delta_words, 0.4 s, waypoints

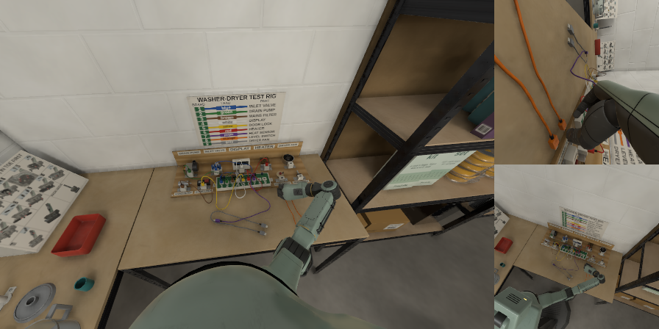R 204 762 536, -19 69 70, -97 -2 -24, 14, tips 20 33 149, 21 79 150, 8 52 90, -13 49 79. Base. Head -17 46. Camera 1627, 0 72 70, 100 0 0

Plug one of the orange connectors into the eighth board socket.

R left 1 down 28 away 8 ccw 2 close 1t500500500i500500500m500500500r500500500 B500500500
